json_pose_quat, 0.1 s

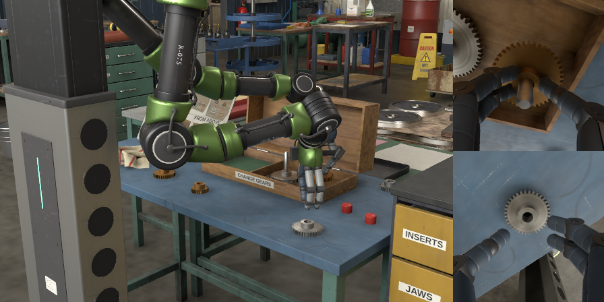R 348 -305 83, -1 -2 -100, -58 -82 2, 41, tips 0 -29 145, 12 29 146, -12 28 147. L 592 -163 69, -1 2 -100, 19 -98 -2, 21, tips 0 19 144, 12 -18 146, -12 -20 147. Base. Camera -733 -1085 600, 69 67 -29, 69 -72 -1
{"right": {"position": [0.348, -0.305, 0.083], "rotation": [0.010, 0.953, -0.303, -0.002], "gripper": 0.041, "thumb": [0.000, -0.029, 0.145], "index": [0.012, 0.029, 0.146], "middle": [-0.012, 0.028, 0.147]}, "left": {"position": [0.592, -0.163, 0.069], "rotation": [0.010, -0.995, -0.098, 0.002], "gripper": 0.021, "thumb": [0.000, 0.019, 0.144], "index": [0.012, -0.018, 0.146], "middle": [-0.012, -0.020, 0.147]}, "base": [0.000, 0.000, 0.000]}

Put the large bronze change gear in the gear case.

{"right": {"position": [0.347, -0.305, 0.083]}, "left": {"position": [0.591, -0.163, 0.039], "rotation": [0.009, -0.995, -0.098, 0.001], "gripper": 0.006, "thumb": [0.000, -0.001, 0.137], "index": [0.012, -0.003, 0.139], "middle": [-0.012, -0.001, 0.139]}}
